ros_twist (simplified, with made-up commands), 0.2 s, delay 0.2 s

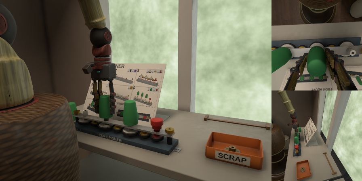R 369 -117 107, 0 0 -100, 22 97 0, 53. Camera -302 -488 338, 92 33 -21, 33 -94 -4

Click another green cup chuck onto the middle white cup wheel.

twist: {linear: {x: 0.005, y: -0.001, z: -0.021}, angular: {x: 0.00, y: 0.00, z: 0.00}}
gripper: {position: 0.044}
